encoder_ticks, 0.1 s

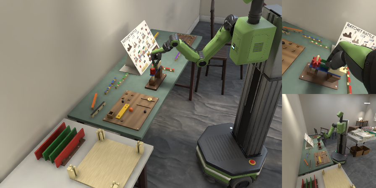R joints 22 18 116 -100 43, 555 -275 151, 17 12 -98, 76 -64 5, 0, tips 16 41 124, 17 53 125, 7 45 62, -10 43 55. Torso joints 661. Base. Camera 871 1307 1131, -10 -79 -61, -99 16 -5
2299,2247,3367,908,2534,0,16,41,124,17,53,125,7,45,62,-10,43,55,661,0,0,2048

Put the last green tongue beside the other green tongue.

2296,2248,3366,912,2536,0,17,51,121,18,44,122,7,45,62,-10,43,55,661,0,0,2048
